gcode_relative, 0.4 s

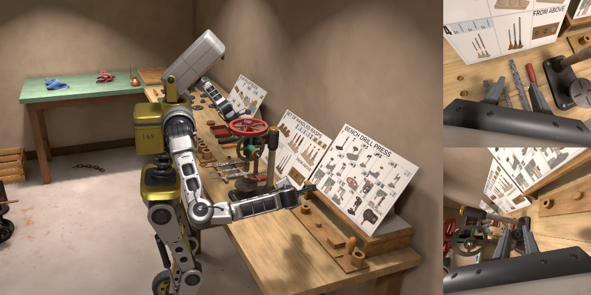R 455 -285 209, 32 87 -38, 45 -49 -75, 24. L 391 212 173, 51 -17 -84, -31 -95 0, 50. Base. Camera 14 -1520 1005, 13 89 -44, 99 -14 1

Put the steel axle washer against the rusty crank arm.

T1 G91 G1 X-56.4 Y79.3 Z50.9 A21.0 B-12.1 C8.7 S0.2
